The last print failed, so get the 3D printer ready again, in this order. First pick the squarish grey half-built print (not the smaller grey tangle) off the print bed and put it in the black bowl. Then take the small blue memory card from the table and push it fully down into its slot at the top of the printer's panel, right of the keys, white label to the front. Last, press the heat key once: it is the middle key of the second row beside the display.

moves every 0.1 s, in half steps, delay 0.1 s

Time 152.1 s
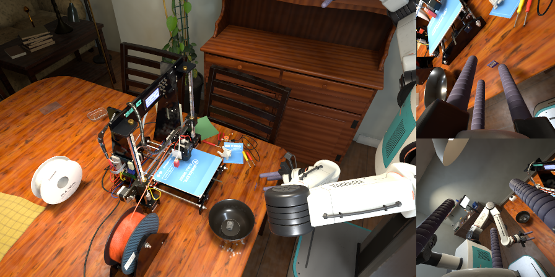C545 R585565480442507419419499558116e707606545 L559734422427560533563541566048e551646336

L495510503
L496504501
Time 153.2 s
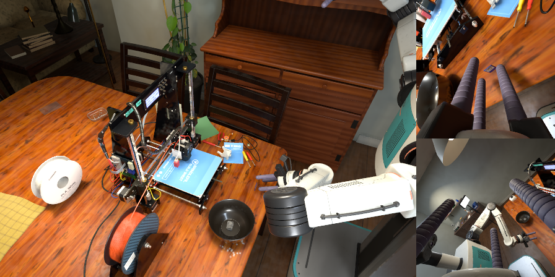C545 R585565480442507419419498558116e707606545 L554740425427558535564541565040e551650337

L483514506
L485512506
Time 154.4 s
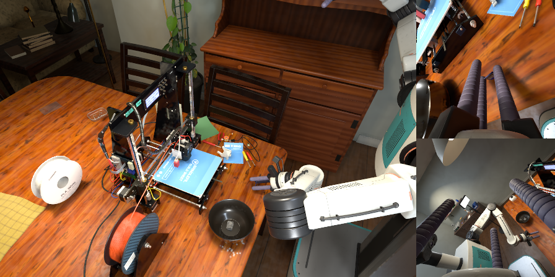C545 R585565480442507419419498558116e707606545 L549744427427558535564541565028e551652337

L498458500
L493440504
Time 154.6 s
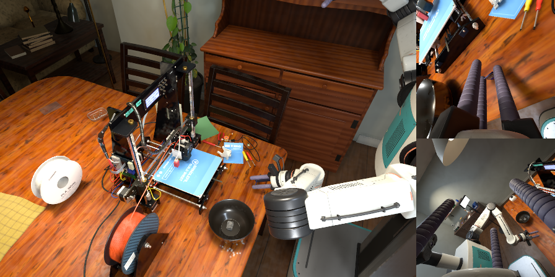C545 R585565480442507419419498558116e707606545 L549741427427558535564541565028e551650336

L482420509
L471410515502500500500
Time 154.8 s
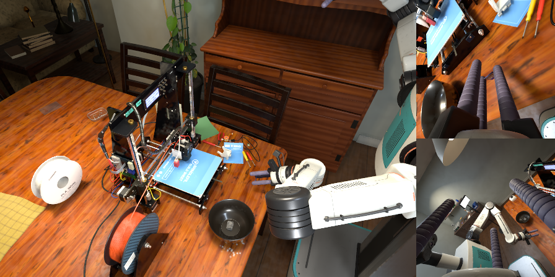C545 R585565479442507419419498558116e707606545 L548733428427558535564541565028e551646335

L458408522
L451408526
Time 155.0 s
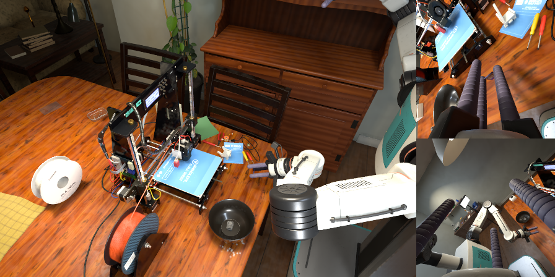C545 R585565479442507419419498558116e707606545 L544723430427558536564540565028e552640331

L447410529
L447410529502500500500
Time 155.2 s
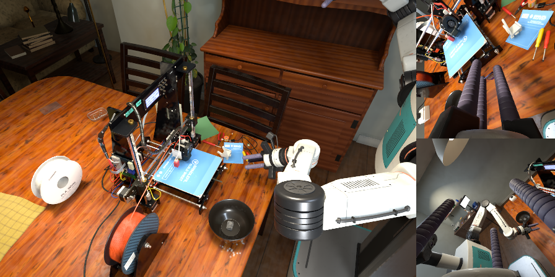C545 R585565479442507419419498558116e707606545 L538713434427558536564540565028e552634329

L447410529
L447410529502500500500e506470492
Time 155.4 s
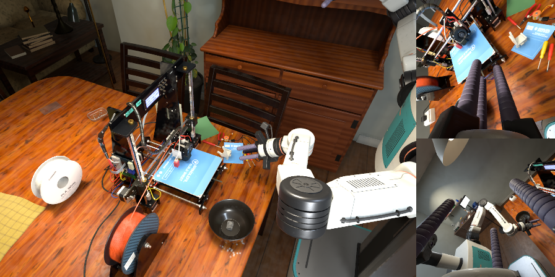C545 R585565480442507419419499558116e707606545 L532704437427558536564540566028e553629327

L447410529
L447410529502500500500
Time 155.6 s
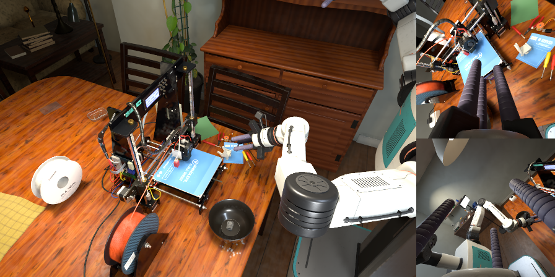C545 R585564479442507419419498558116e707606545 L526694441427559536564539566028e554626327

L447410529
L447410529
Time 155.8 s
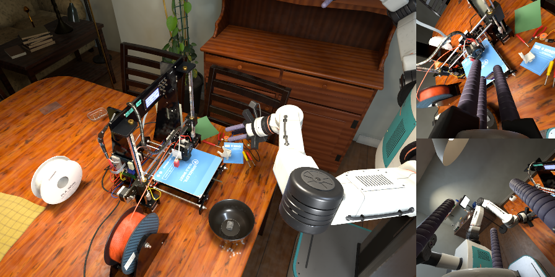C545 R585565479442507419419498558116e707606545 L520684444428559536564539566028e555622327

L447410529502502501500
L447410529
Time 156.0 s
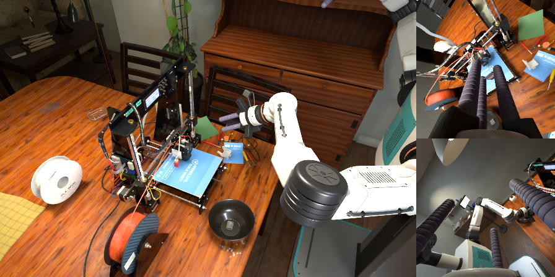C545 R585565479442507419419498558116e707606545 L514675448428559536564539566028e555618328

L447410527502500500500
L449410529
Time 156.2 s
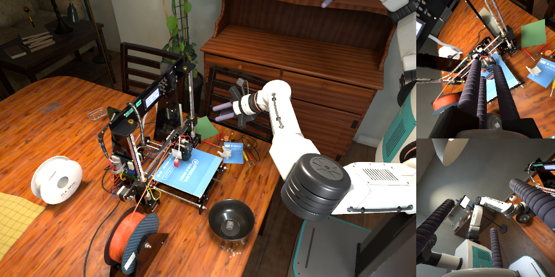C545 R585565479442507419419498558116e708606545 L508665451428558537565538566028e556615329

L449410529502500500500e501482531
L449410529
